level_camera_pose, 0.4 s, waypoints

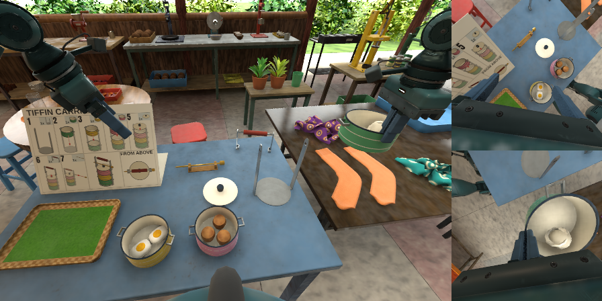R 368 260 361, 0 100 -2, 3 2 100, 4. L -255 237 387, 31 92 23, 64 -1 -77, 109. Base. Head 0 40. Camera 1389, 0 64 77, 100 0 0
R592565340500600498503502600004 L436559347531592523564499423109 B500500500 E500500

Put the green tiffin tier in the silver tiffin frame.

R592565340500600499503501600000 L436559347530593523563499422109 B497506509
